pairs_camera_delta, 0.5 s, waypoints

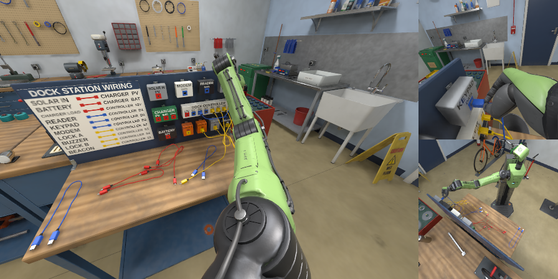R 118 -269 750, -17 25 95, 96 -18 22, 0, tips 13 38 122, 17 53 123, 7 44 64, -10 41 57. Base. Head -60 36. Camera 552, 0 -81 -58

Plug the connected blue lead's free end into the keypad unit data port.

position x=-4 y=-3 z=+7 rotation rx=-0.2 ry=-1.7 rz=-0.5 thumb thumb_x=+7 thumb_y=+33 thumb_z=-17 index index_x=+7 index_y=-29 index_z=-17 middle middle_x=+0 middle_y=+1 middle_z=-2 ring ring_x=+0 ring_y=+1 ring_z=-1 | base forward=+0 left=+0 turn_left=+0.0
